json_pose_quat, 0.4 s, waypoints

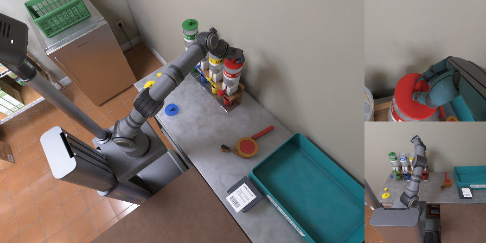R 636 -50 372, 26 23 -94, 70 -71 2, 16, tips 13 23 104, 19 50 105, 4 51 104. Base. Camera 133 -492 1082, 17 42 -89, 81 -58 -12
{"arm": {"position": [0.636, -0.050, 0.372], "rotation": [0.057, -0.911, -0.374, -0.166], "gripper": 0.016, "thumb": [0.013, 0.023, 0.104], "index": [0.019, 0.050, 0.105], "middle": [0.004, 0.051, 0.104]}, "base": [0.000, 0.000, 0.000]}

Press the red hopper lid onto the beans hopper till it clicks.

{"arm": {"position": [0.638, -0.050, 0.371], "rotation": [0.058, -0.911, -0.374, -0.162], "gripper": 0.001, "thumb": [0.015, 0.048, 0.094], "index": [0.017, 0.034, 0.098], "middle": [0.003, 0.042, 0.101]}}
